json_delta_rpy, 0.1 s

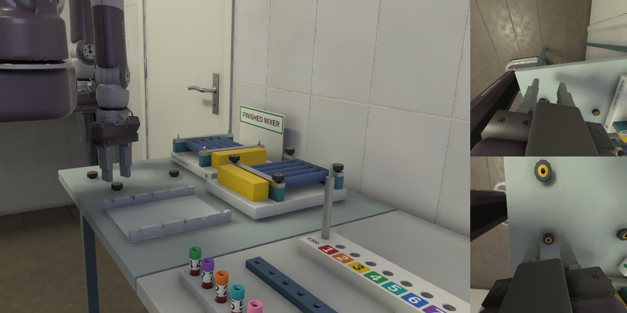R 260 83 39, 0 0 -100, 94 35 0, 39. L 261 295 85, 3 0 -100, 96 -29 3, 39. Base. Camera -9 -871 339, 51 82 -25, 85 -52 3

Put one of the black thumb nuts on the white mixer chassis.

{"left": {"position": {"x": -2.8, "y": 1.4, "z": -1.4}, "rotation": {"roll": -0.2, "pitch": 0.6, "yaw": 1.6}}}
